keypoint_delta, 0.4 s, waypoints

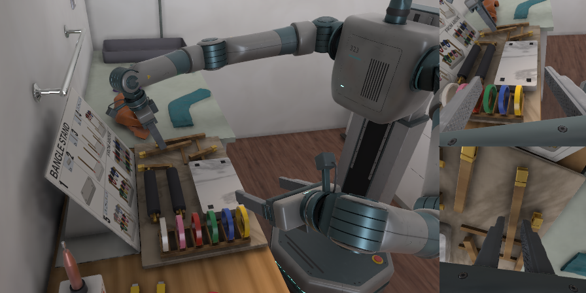R -178 623 940, 32 93 15, -43 0 90, 26. L 113 465 533, -39 47 79, 90 0 44, 100. Base. Camera 682, 2 56 83, 100 -4 0

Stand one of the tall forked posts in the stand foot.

R508525505 L500500500
